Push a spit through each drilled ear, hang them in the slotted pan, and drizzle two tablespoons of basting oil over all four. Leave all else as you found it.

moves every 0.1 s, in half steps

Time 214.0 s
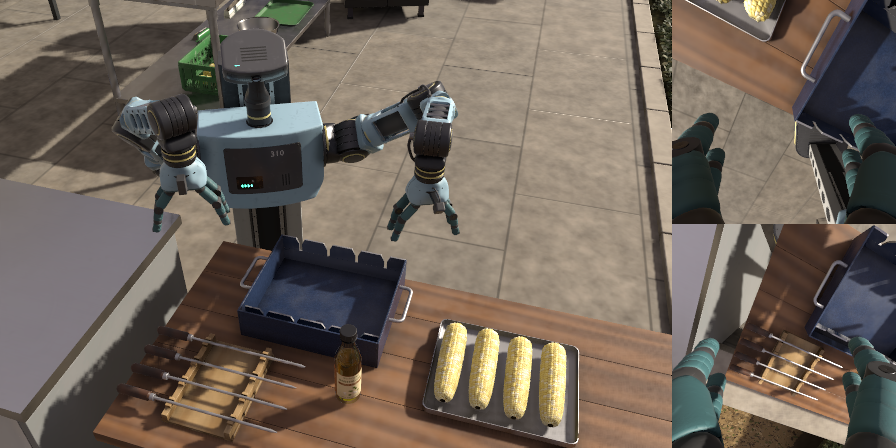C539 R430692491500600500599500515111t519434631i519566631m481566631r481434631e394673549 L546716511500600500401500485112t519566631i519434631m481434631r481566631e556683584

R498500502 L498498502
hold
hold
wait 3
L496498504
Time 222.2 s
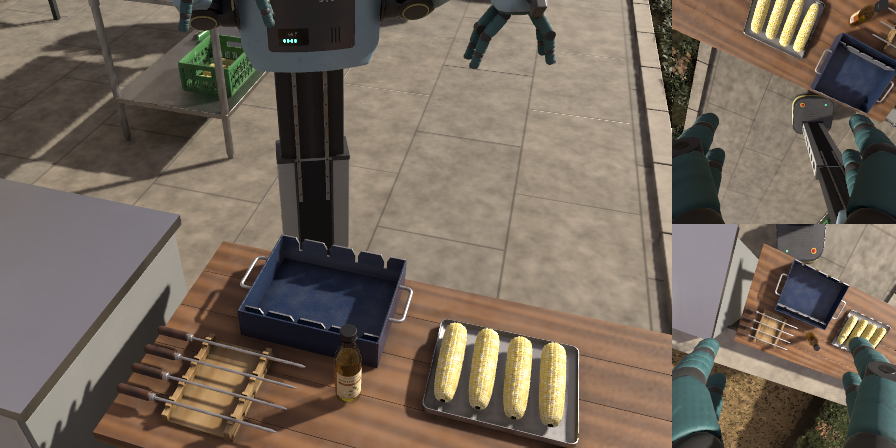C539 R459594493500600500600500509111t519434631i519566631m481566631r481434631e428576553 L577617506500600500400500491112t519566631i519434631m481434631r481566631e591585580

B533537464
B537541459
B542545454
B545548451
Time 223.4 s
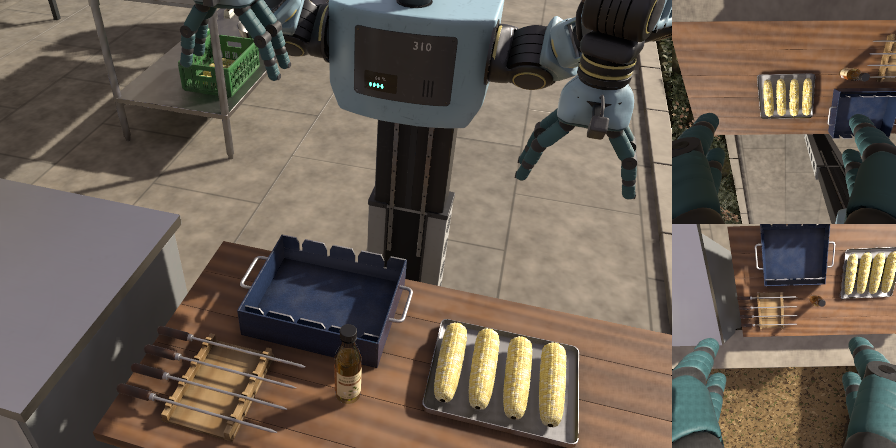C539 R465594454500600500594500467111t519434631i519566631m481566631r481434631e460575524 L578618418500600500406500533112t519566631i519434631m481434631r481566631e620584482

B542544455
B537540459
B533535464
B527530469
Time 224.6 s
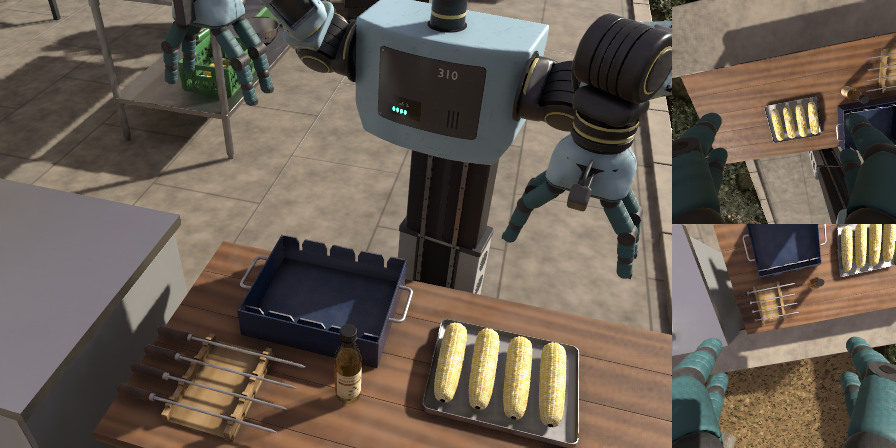C539 R461596442500600500589500455103t519441632i519560632m481560632r481440632e468575509 L568619388500600500412500548104t519560632i519439632m481439632r481561632e620585439

R468604521502466500500t500511500i500489500m500489500r500511500 L529588535500496500500t500489500i500511500m500511500r500489500e568548497
R457630529502456500500t500510499i500490499m500490499r500510499 L535608549500494500500t500489499i500510499m500510499r500489499e584564500
R451644539502448500500t500511500i500490500m500490500r500510500 L539622561500494500500t500489500i500511500m500511500r500489500e588584500
R449650543500446498500t500511500i500489500m500489500r500511500 L539624567500494500500t500489500i500511500m500511500r500489500e582588506
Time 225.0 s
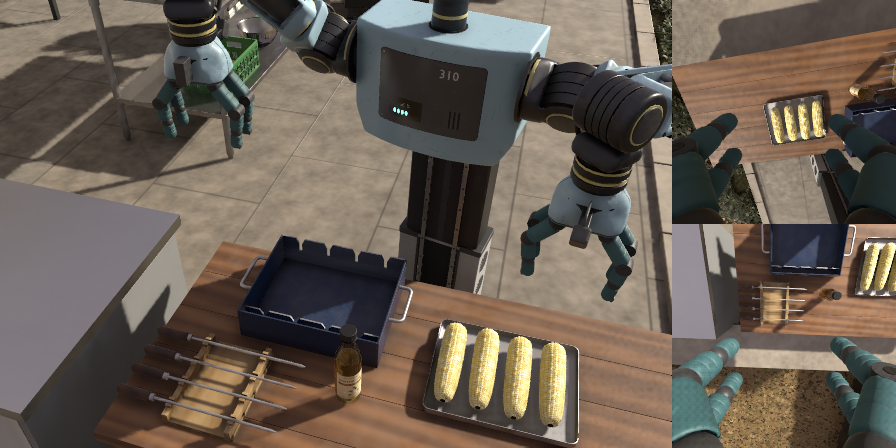C539 R454618446499600501598501479077t519454631i519548631m481548631r481452631e454578520 L574638395500600500411500545077t519546631i519452631m481452631r481547631e634594439

R449652545502446498500t500512500i500489500m500489500r500511500 L541626567500494500500t500488500i500512500m500512500r500488500e574594509
R449652543502446498500t500511500i500489500m500489500r500511500e425568539 L539626565502494500500t500490500i500511500m500511500r500489500e568594515
R449652539502446500500t500512500i500489500m500489500r500511500e431574533 L541626563502494500500t500495500i500504500m500504500r500496500e562596521
R449652537502446500500t500512500i500489500m500489500r500511500e433588531 L541628561502494500500t500497500i500505500m500505500r500495500
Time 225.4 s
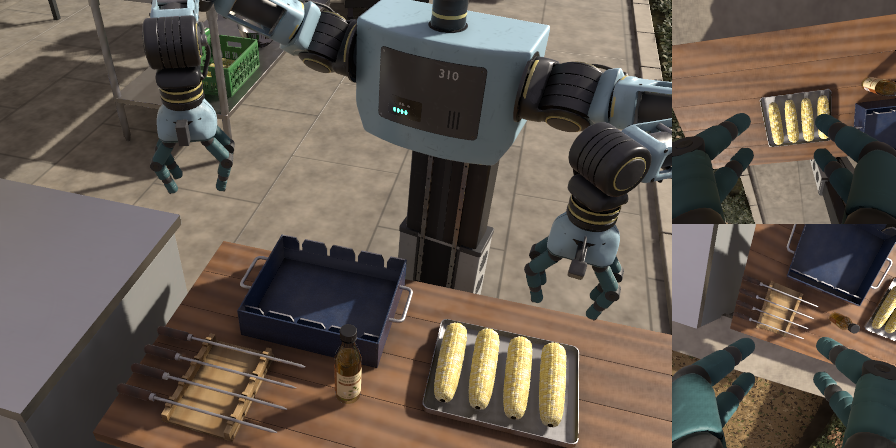C539 R445644453500600502599500511050t519468631i519535632m481535632r481465632e441588527 L580660406500600500409500542057t519535631i519462631m481462631r481537631e646611441

R449652537502446502500t500505500i500488500m500488500r500512500e443584529 L541626561500494500500t500497500
R449652539502448502500t500506500i500495500m500495500r500505500e453582527 L541626563500494500500t500494499i500509499m500509499r500491499
R449652541500448502500t500503500i500494500m500494500r500506500e459582525 L541626563500494500500t500498500i500503500m500503500r500497500
R449652541500448500500t500505499i500494499m500494499r500506499 L541626563500494500500t500502500i500501500m500501500r500501500
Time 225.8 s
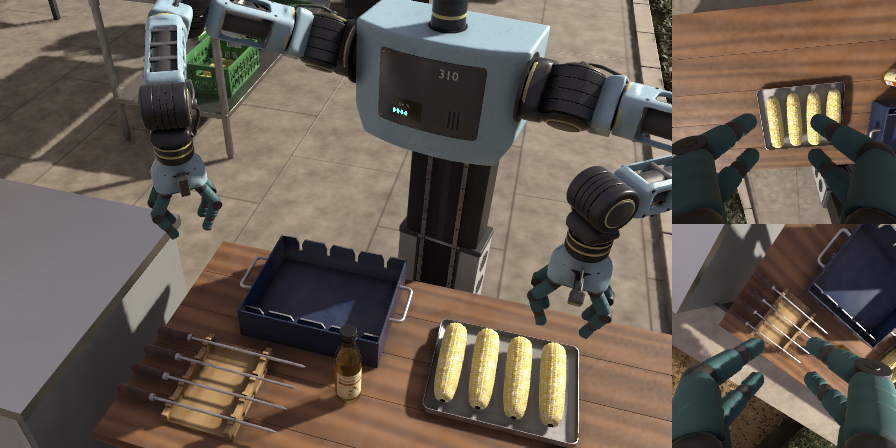C539 R437670459498600503591500541035t519475631i519527632m481527632r481473632e432603532 L588682416500600500408500538047t519531631i519468631m481468631r481532631e655626449

R449652539500446502500t500511497i500483495m500483495r500517495e472582521 L541626563500494500500i500498500m500498500r500502500e535542553
R449652539502446502500t500500499i500498500m500498500r500502500e480576518 L541626563500494500500t500502500e529524553
R449654539502446502500t500497501 L543628563500494500500e523508546
R447652539500448502500e490570510 L543626561500494500500e515500536
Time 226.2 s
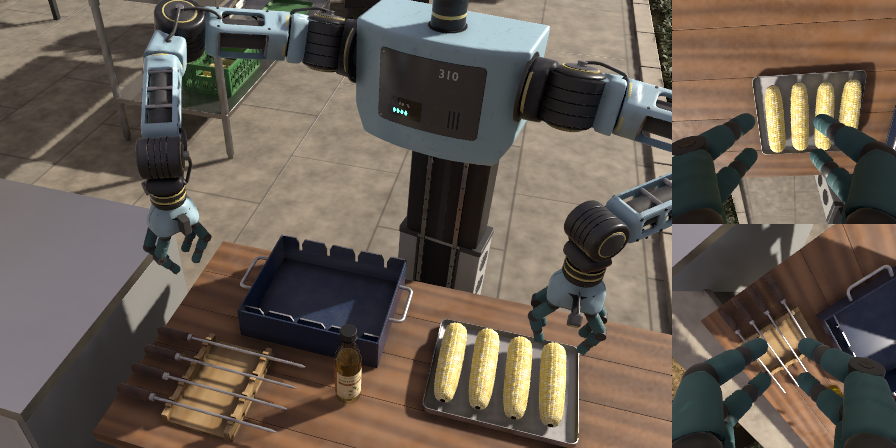C539 R428697465497600504573499568028t519477631i519521631m481521631r481479631e428616536 L594704426500600500406500535052t519534631i519466631m481466631r481534631e661632459

R447652537500448504500e492568504 L543628561500494500500e510494520
R447652539500448504500i500502500m500502500r500498500e496564496 L543626563500494500500e502488502
R449652537500446504500e500558486 L543628563500494500500e494490486
R449648537500448502500e504564484 L541624561500494500500e487496472
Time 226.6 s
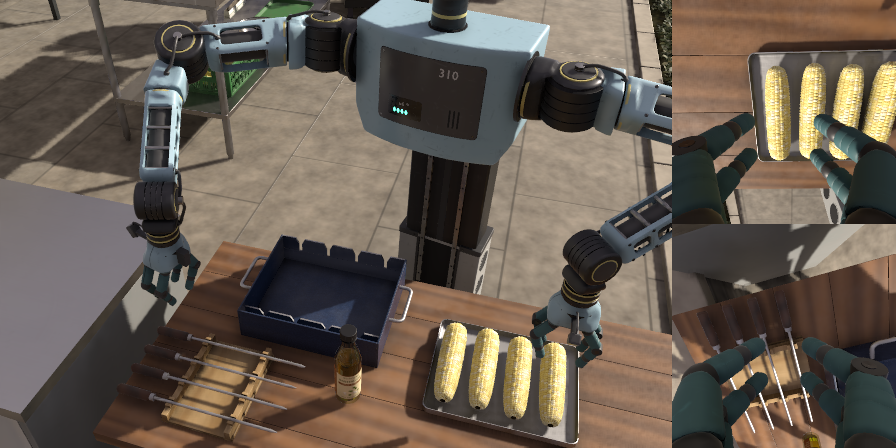C539 R419723471495600503549500587031t519476631i519524631m481524631r481476631e427627535 L601726436500600500405500531052t519534631i519466631m481466631r481534631e662630461

R455628531498454502500e506564486 L537608555500494500500
R465602525498464502500e506556486 L529584545
R478562516498478504500 L517550528
L510524514
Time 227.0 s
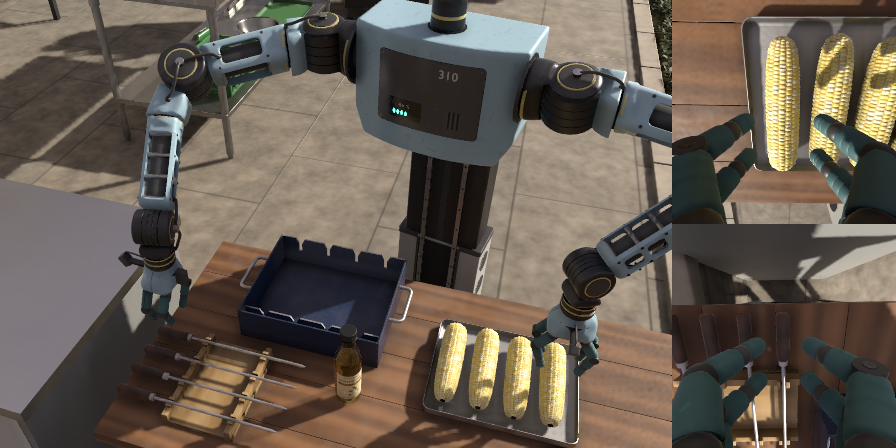C539 R413740475494600502530500595032t519476631i519524631m481524631r481476631e428636533 L606740443500600500404500529052t519534631i519466631m481466631r481534631e660632456

hold
L502500502
hold
hold
hold
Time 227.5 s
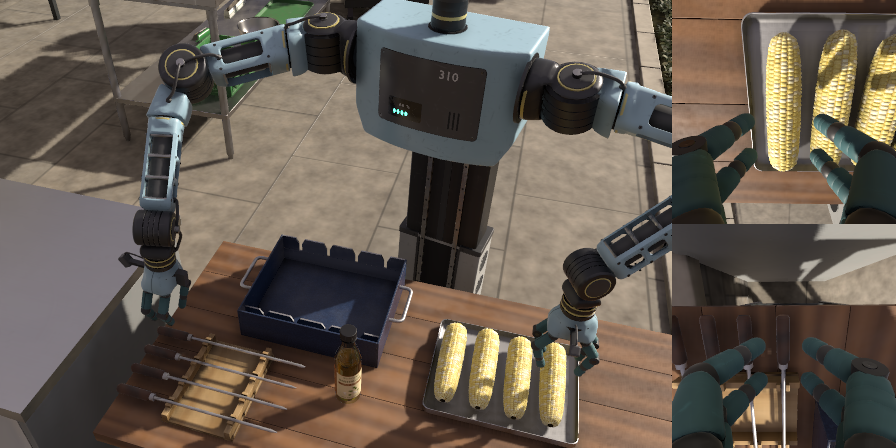C539 R413740475493600502530500595032t519476631i519524631m481524631r481476631e428637533 L606740443500600500404500529052t519534631i519466631m481466631r481534631e659632456

L500500500
L500500498
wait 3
R502500502
hold
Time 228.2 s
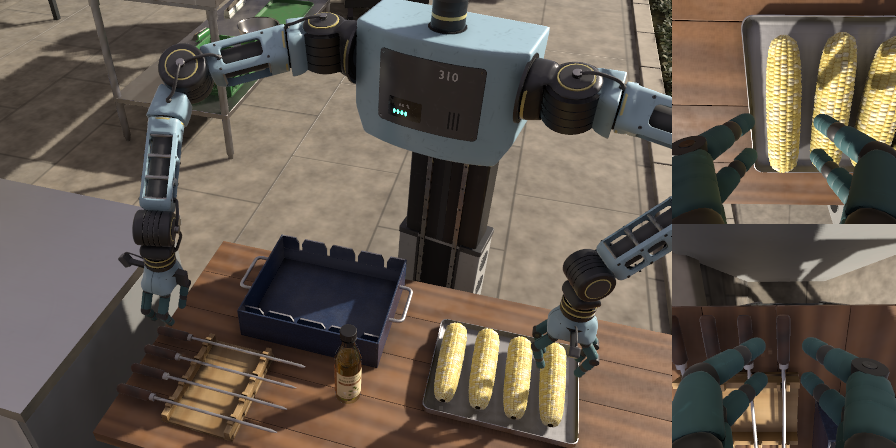C539 R413740475493600502530500595032t519476631i519524631m481524631r481476631e428637533 L606740442500600500404500529052t519534631i519466631m481466631r481534631e659632456

R504512500 L502512502
R506536498 L504542502
R508560496500500498500 L506568502
R506570498 L504578502
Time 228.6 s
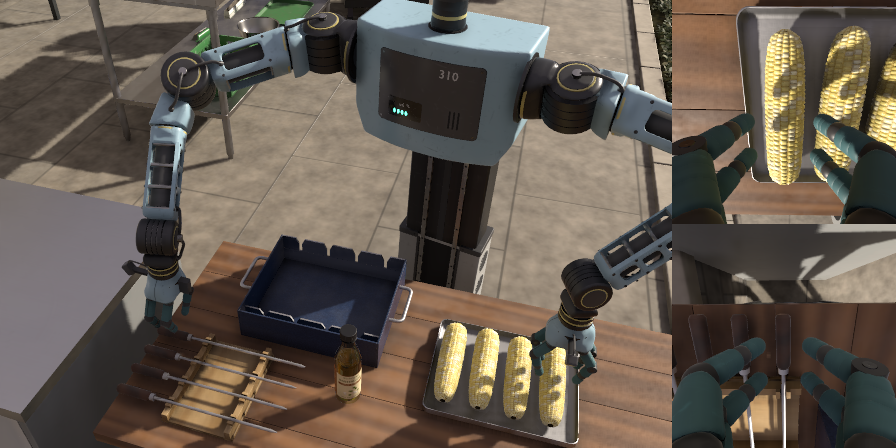C539 R414746475494600502530500595032t519476631i519524631m481524631r481476631e430640530 L606748442500600500404500529052t519534631i519466631m481466631r481534631e657634452

R504566500 L502570502
R502554502 L502556502
R502540504 L504540502e480524484
R502526502 L504528502e490518494
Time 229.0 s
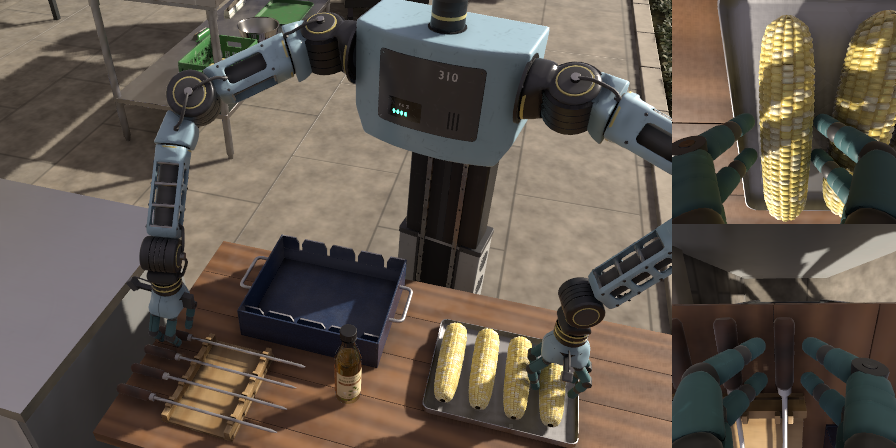C539 R414756474494600502530500595032t519476631i519524631m481524631r481476631e432646526 L607757442500600500404500529052t519534631i519466631m481466631r481534631e651639446

R502516502 L504518502e492516498
L502510502e496508498
L500504502e496506498
Le500502500
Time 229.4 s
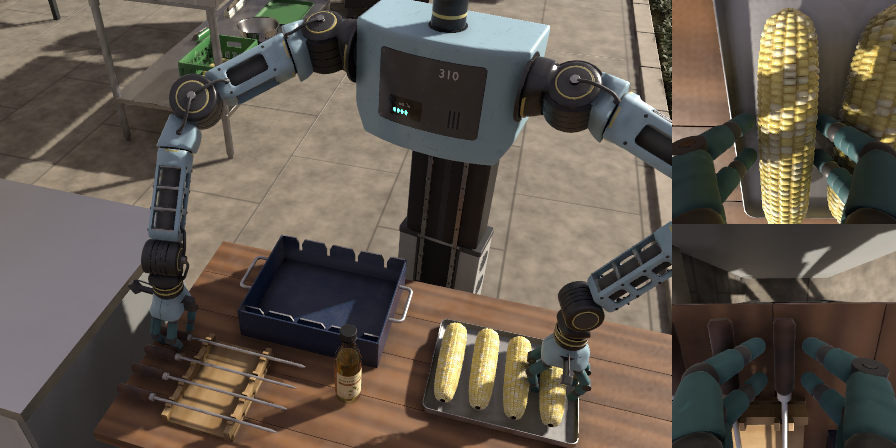C539 R414757474494600502530500595032t519476631i519524631m481524631r481476631e433648525 L607759442500600500404500529052t519534631i519466631m481466631r481534631e650641445

Rt500505500i500495500m500495500r500505500 Lt500495500i500505500m500505500r500495500
hold
Rt500506500i500495500m500495500r500505500 Lt500495500i500505500m500505500r500495500
Rt500506500i500495500m500495500r500505500 Lt500495500i500505500m500505500r500495500
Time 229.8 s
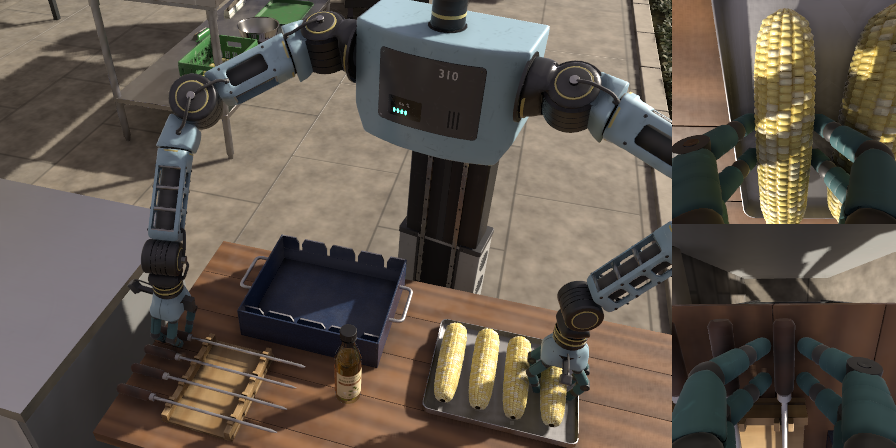C539 R414757474494600502530500595021t519482631i519519631m481519631r481481631e433648525 L607759442500600500404500529043t519530631i519470631m481470631r481530631e650641446

Rt500505500i500495500m500495500r500505500 Lt500499500i500501500m500501500r500499500
Rt500506500i500495500m500495500r500505500 Lt500496499i500506499m500507499r500494499
Rt500501500i500499500m500495500r500505500 Lt500493498i500512497m500512497r500488497
Rt500505498i500493498m500493498r500506498 Lt500491497i500515496m500515496r500485496
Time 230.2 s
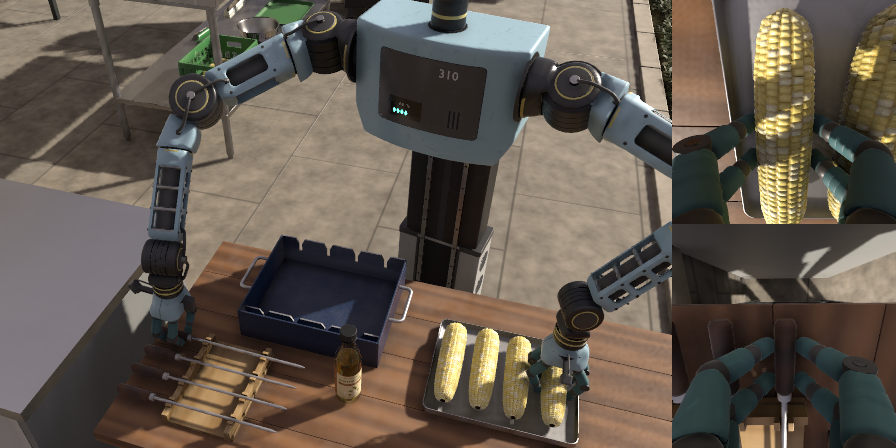C539 R414757474494600502530500595016t519485632i519517632m481516632r481484632e433648525 L607759442500600500404500529040t519528631i519472631m481472631r481529631e650641446

Rt500516492i500475488m500477489r500523489 Lt500491498
Rt500526485i500462476m500463476r500536476
Rt500529483i500458470m500459470r500540471 Li500513497r500487497
Rt500527484r500539472
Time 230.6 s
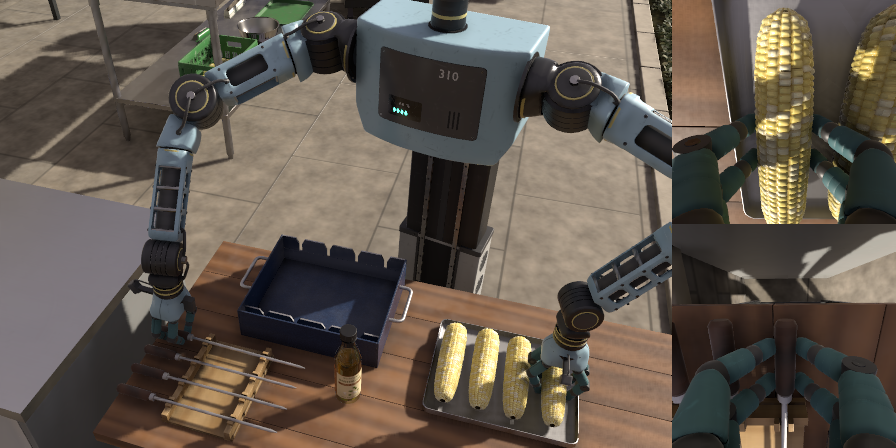C539 R414757474494600502530500595012t519487630i519515631m481514631r481487630e433648525 L607759442500600500404500529039t519527630i519473630m481472631r481528630e650641446

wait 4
R502498504
hold
hold
hold
R500480502 L500474502
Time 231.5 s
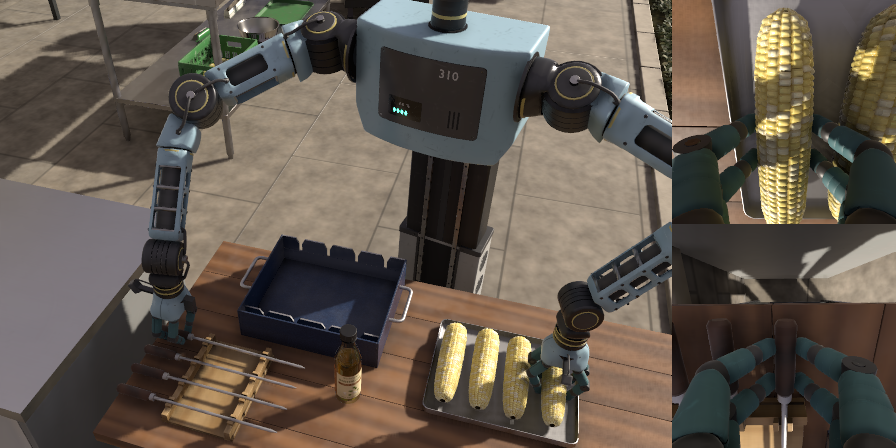C539 R414757475494600502530500595012t519488630i519515631m481514631r481487630e433647525 L607759442500600500404500529038t519527630i519473630m481472631r481528630e650641446

R500460502 L500446502
R500434502 L498408504500498500500
R502416508 L490386508500494500500
R508408518498502500500 L458390521500480500500
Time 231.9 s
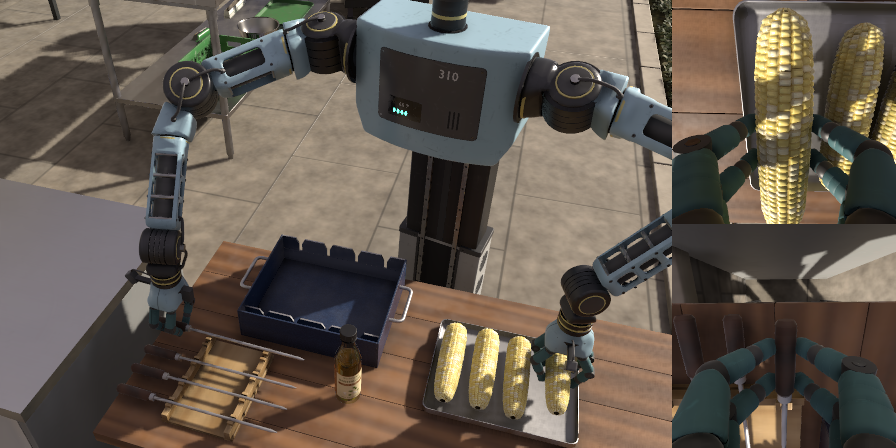C539 R414748475494600502530500595012t519488630i519515631m481514631r481487630e430641529 L606747442500600500404500528038t519527630i519473630m481472631r481528630e656634452

R515410534500504500500 L421410534500462500500
R527434559500508500500 L383448548500446500500
R536458579502510498500 L363476553500436500500
R544482595502512498500 L353494557500432500500e394580402
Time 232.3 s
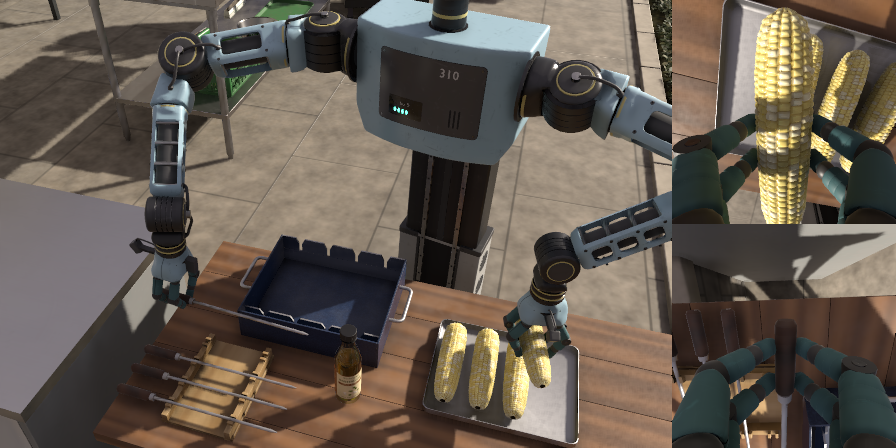C539 R418736483493600501533501594012t519488630i519515631m481514631r481487630e427634542 L590735449500600499400500502038t519527630i519473630m481472631r481528630e652637447

R550492601500514498500 L353498559500430500500e374586409
R552496605500514498500 L353498561500430502500e361588427
R554498607500514498500 L353500563500430502500e355590447
R554498607502514498500 L353500565500430502500e351590469
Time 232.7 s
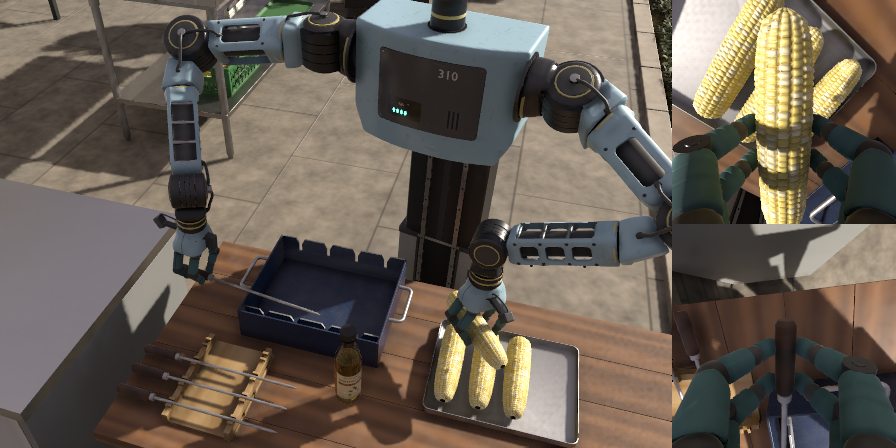C539 R426735499493600502541501591012t519488630i519515631m481514631r481487630e428632559 L565736459501600500408501462038t519527630i519473630m481472631r481528630e630652433

R554500607502514498500 L353498563500430502500e350586489
R552498605502514498500 L353498561500430502500e352580509
R550498601500514500500 L355498559500432504500e357572525
R544496587500512500500e535486571 L375498554500440504500e379556534
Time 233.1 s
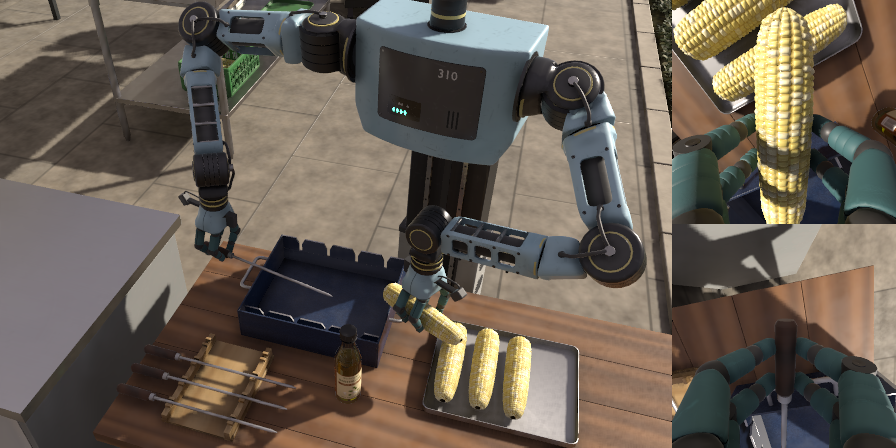C539 R435735517494600503548501588012t519488630i519515631m481514631r481487630e434632575 L539736469502600500431501428038t519527630i519473630m481472631r481528630e604666433

R537498571500510500500t500526485i500458469e527484551 L401498544500452504500
R525498543e515488526 L441498525500470502500
R514498518
hold
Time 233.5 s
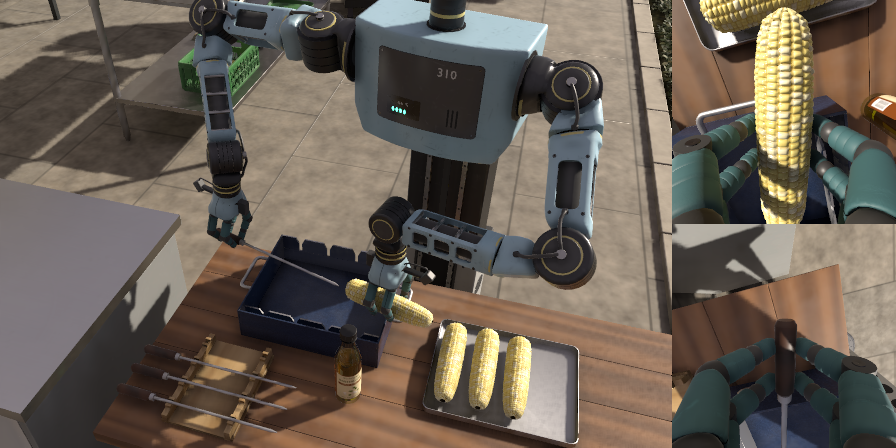C539 R439735527494600503552501585012t519487630i519515631m481514631r481487630e438630582 L526736475501600500448500414038t519527630i519473630m481472631r481528630e592672438

hold
L504498502
hold
hold
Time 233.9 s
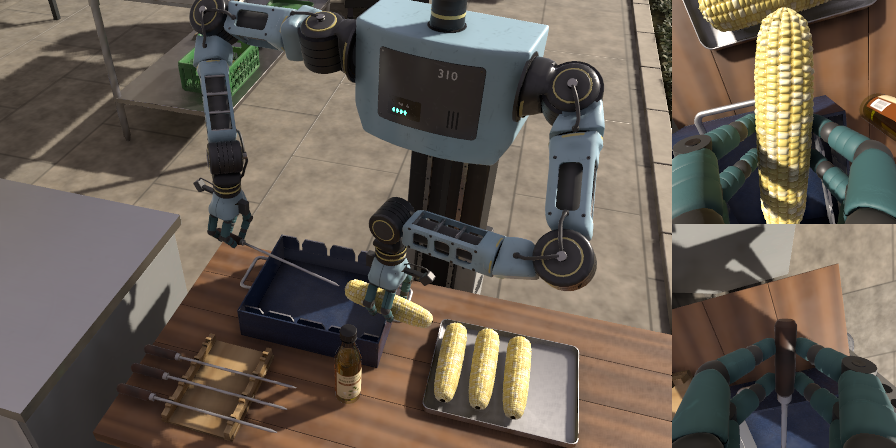C539 R439734526494600503552501585012t519487630i519515631m481514631r481487630e438630582 L526736474501600500448500414038t519527630i519473630m481472631r481528630e592672438

hold
R504500502 L506500502
L506500502
hold
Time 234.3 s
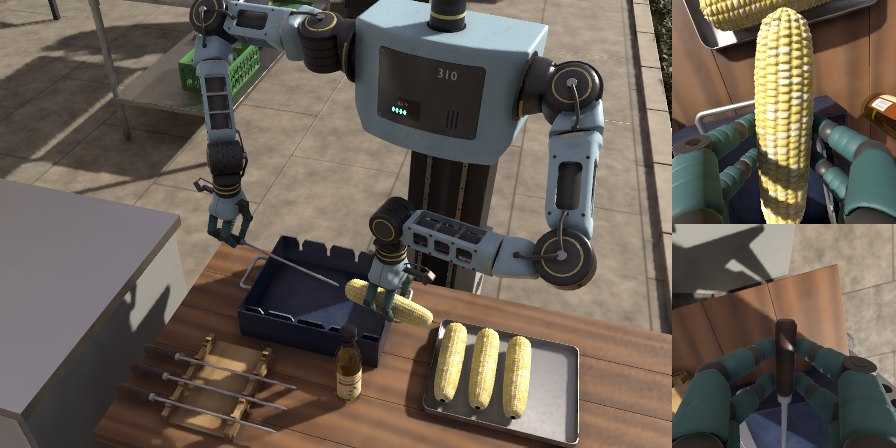C539 R439735527494600503552501585012t519487630i519515631m481514631r481487630e438630582 L526736475501600500448500414038t519527630i519473630m481472631r481528630e592672438

hold
R506498496500498500500 L500496498
R510496490500496500500 L498496494500500502500
R516496488500494500500
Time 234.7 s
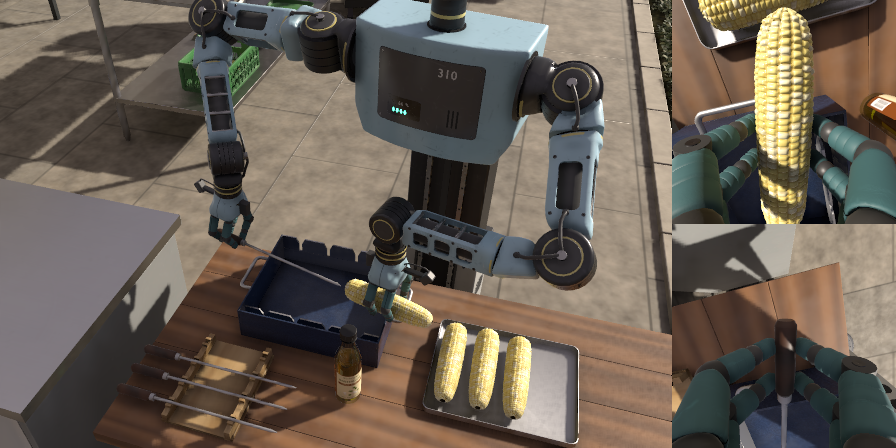C539 R440735526494600503551501586012t519487630i519515631m481514631r481487630e437630582 L526736474500600500448500414038t519527630i519473630m481472631r481528630e592672438

R518498488t500525486m500460470
R522498488
R522498490 L502498502
R522498490 L496498506
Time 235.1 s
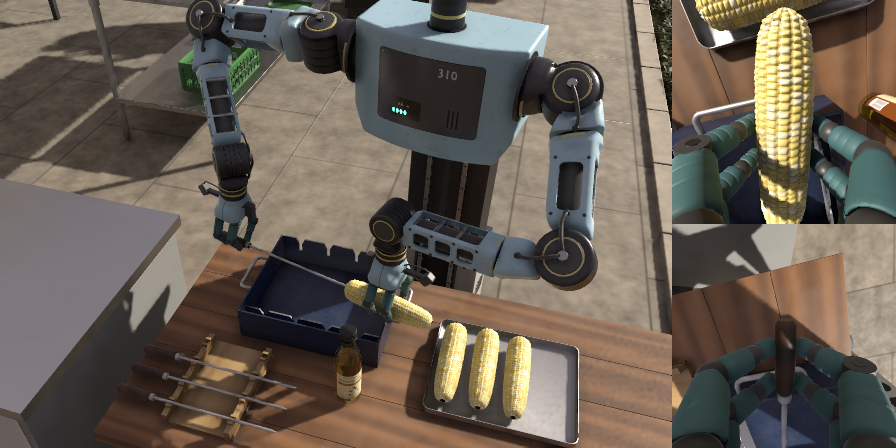C539 R443734524494600503549501587012t519487630i519515631m481514631r481487630e436630580 L526736474500600500448500414038t519527630i519473630m481472631r481528630e592672437

R522498490 L488498512
R528498485 L476498518
R536498481 L464498523
R547498473 L449496531
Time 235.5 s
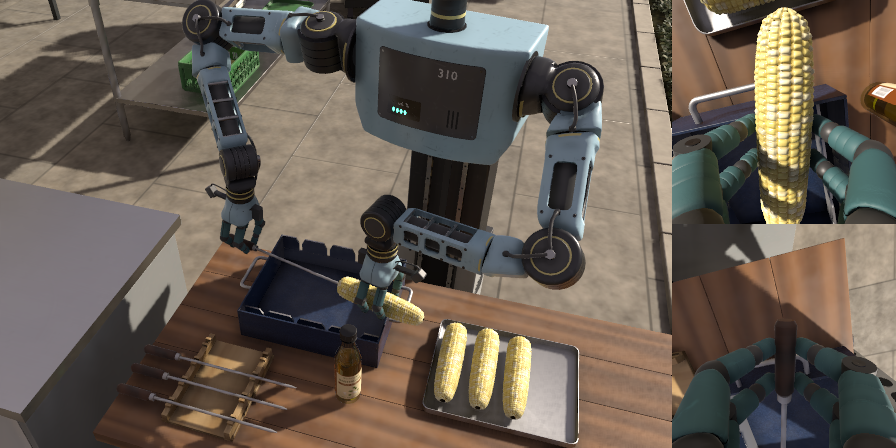C539 R448734521494600503550501587012t519487630i519515631m481514631r481487630e434631577 L521736477500600500448500414038t519527630i519473630m481472631r481528630e588673439

R555498469 L439496539
R563498465 L433496545
R565498465 L431498545
R563498465 L435498543
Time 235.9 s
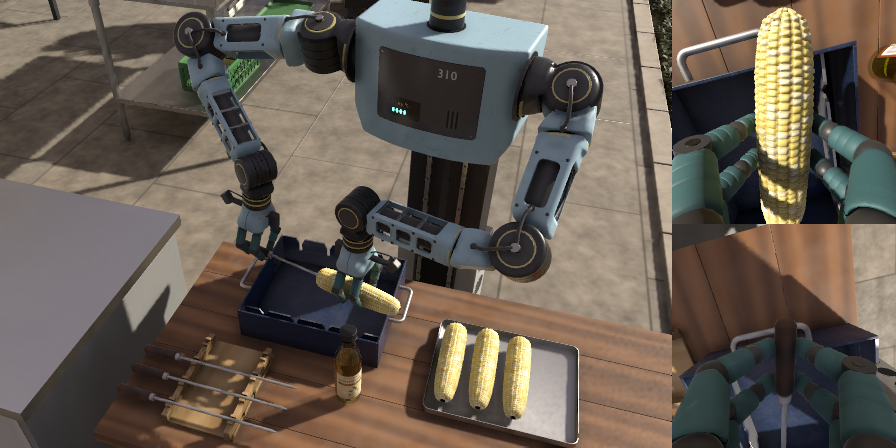C539 R457734515493600503550501587012t519487630i519515631m481514631r481487630e431634568 L509736484501600500448500415038t519527630i519473630m481472631r481528630e576674445

R559498469 L439496539
R549498475 L453496533
R536498483 L465498525t500495499i500510498m500510498r500491498
R522498490 L482500514t500498500i500503500m500503500r500497500
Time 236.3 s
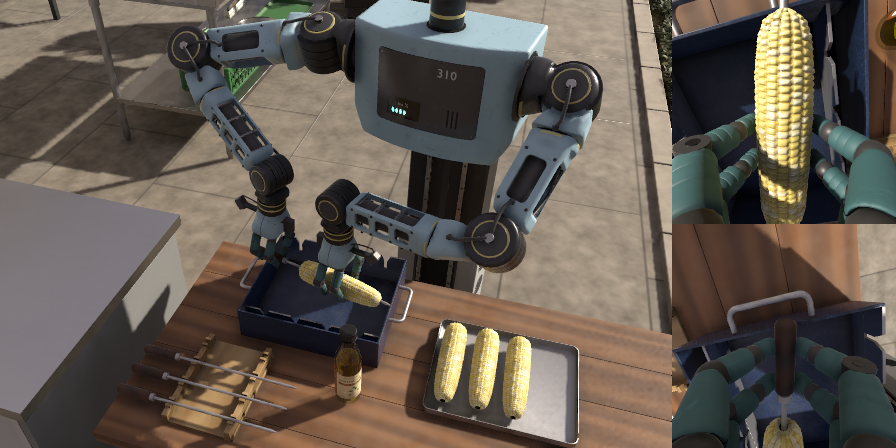C539 R465734510493600503550501587012t519487630i519515631m481514631r481487630e429638559 L501736489500600500448500414039t519527630i519472631m481472631r481528630e567674451

Lt500501500i500499500m500499500r500501500
L500498502t500503500i500497500m500497500r500503500
Lt500505500i500495500m500495500r500505500
Lt500510500i500491500m500491500r500510500
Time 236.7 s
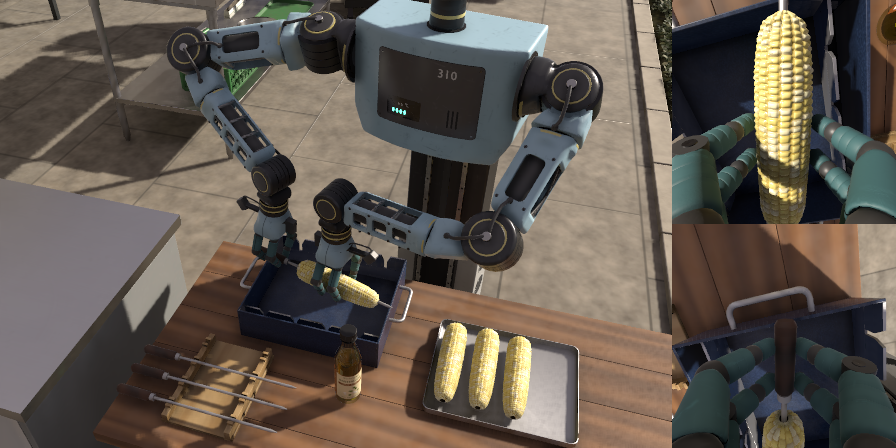C539 R465734510493600503550501587011t519487630i519515631m481514631r481487630e429638558 L500736489500600500448500414048t519532631i519468631m481468631r481532631e566674452

R502498500 Lt500509500i500491500m500492500
Lt500505500i500495500m500495500r500505500
hold
hold
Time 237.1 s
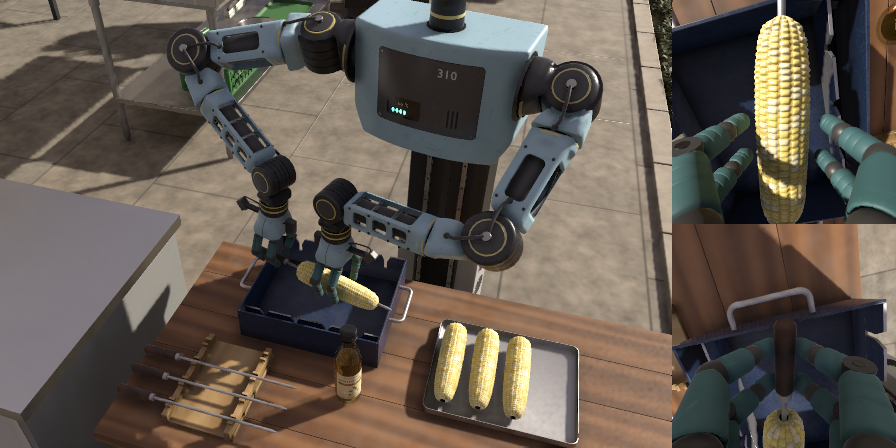C539 R465735510493600504549500587011t519487630i519515630m481514631r481487630e429638558 L500736489500600500448500414061t519539631i519462631m481462631r481538631e566674452

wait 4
L504498498
hold
hold
hold
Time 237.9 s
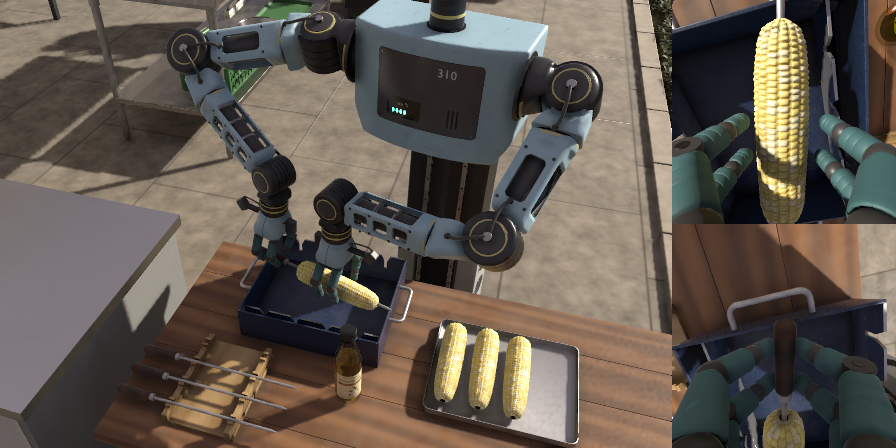C539 R465735510493600504549500587011t519487630i519515630m481514631r481487630e429638558 L500736489500600500448500414061t519539631i519462631m481462631r481538631e567674451

L502472500
R508496502500502496500 L508446498500502500500t500496500i500504500m500504500r500496500
R524496508502512494500 L536430485500506500500i500506500m500506500r500494500
R544496515506524490500 L575440469500510500500i500504500m500504500r500496500
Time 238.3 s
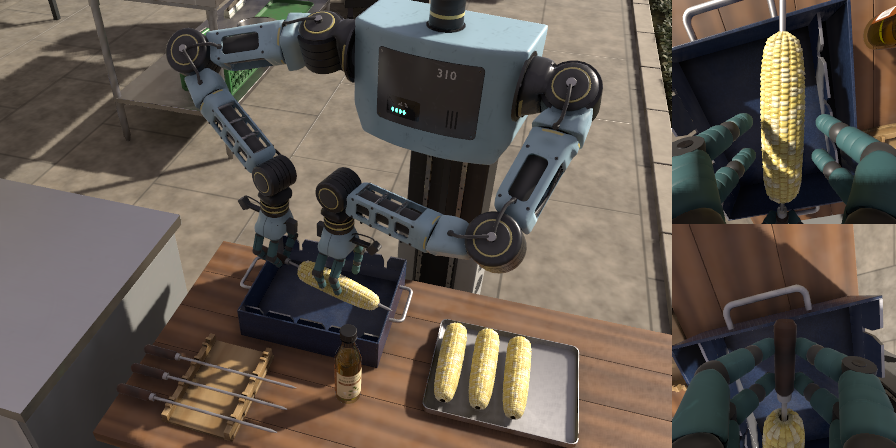C539 R467735511494600505553499585011t519487630i519515630m481514631r481487630e429638557 L503728488500600500447500415054t519535631i519465631m481465631r481534631e567672449

R572498523510540484500t500525487m500460469 L613468448500516500500t500497500i500505500m500505500r500495500
R593496530514552478500 L639498437500522498500t500499500i500500501m500500501r500500501
R607496536517560474500 L653520431500530498500i500499500m500499500r500501500
R609496538517562472500 L657528429500536498500
